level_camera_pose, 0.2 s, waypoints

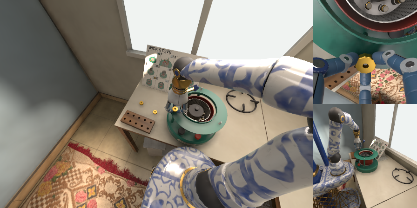R 90 504 310, 0 100 0, -8 0 -100, 22, tips 0 -19 146, 17 10 146, -15 10 146. Base. Camera 1515, 0 83 56, 100 1 0
R523626328500600500492500400022t500500500i500500500m500500500 B500500500

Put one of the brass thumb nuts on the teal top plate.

R523627328500600501492501400007t501517491i476487485m523488486
